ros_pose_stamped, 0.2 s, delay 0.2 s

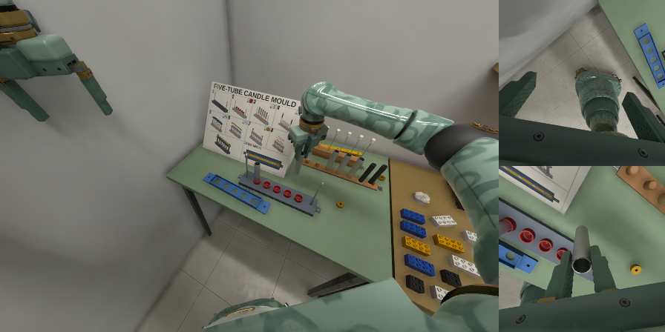R 522 -288 961, -1 -2 -100, 11 -99 2, 22. L 523 272 1201, 0 1 -100, 0 -100 -1, 110. Base. Camera 141 -17 1379, 66 -14 -74, -21 -98 0
right_pose: {position: {x: 0.5219, y: -0.2877, z: 0.9614}, orientation: {x: 0.999, y: 0.053, z: -0.004, w: 0.010}}
right_gripper: {position: 0.0219}
left_pose: {position: {x: 0.5229, y: 0.2722, z: 1.2012}, orientation: {x: -1.000, y: -0.001, z: 0.000, w: 0.003}}
left_gripper: {position: 0.1100}
base: {forward: 0.0000, left: 0.0000, turn_left: 0.000}

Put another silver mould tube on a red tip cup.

right_pose: {position: {x: 0.5080, y: -0.1970, z: 0.9594}, orientation: {x: 0.999, y: 0.052, z: -0.005, w: 0.010}}
right_gripper: {position: 0.0140}
left_pose: {position: {x: 0.5229, y: 0.2723, z: 1.2012}, orientation: {x: -1.000, y: -0.001, z: 0.000, w: 0.003}}
